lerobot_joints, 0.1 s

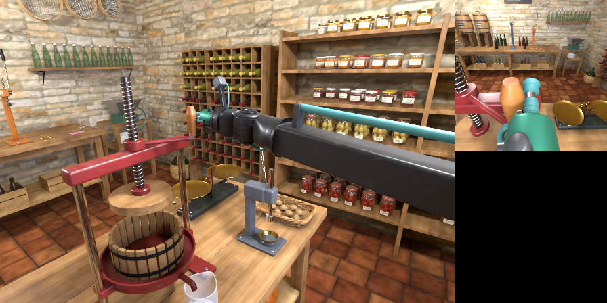R joints -34 94 292 295 89 -10 77, 1073 726 1280, 72 69 7, 66 -72 24, 40. Torso joints 688. Camera 355 717 1403, 94 -12 -32, -14 -99 -2
{"j1.pos": -33.9, "j2.pos": 94.2, "j3.pos": 291.6, "j4.pos": 295.3, "j5.pos": 89.2, "j6.pos": -9.6, "j7.pos": 77.4, "grip.pos": 100, "t1.pos": 688.2}

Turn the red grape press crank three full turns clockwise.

{"j1.pos": -34.4, "j2.pos": 94.4, "j3.pos": 277.0, "j4.pos": 280.6, "j5.pos": 88.8, "j6.pos": -11.1, "j7.pos": 77.4, "grip.pos": 100, "t1.pos": 688.2}
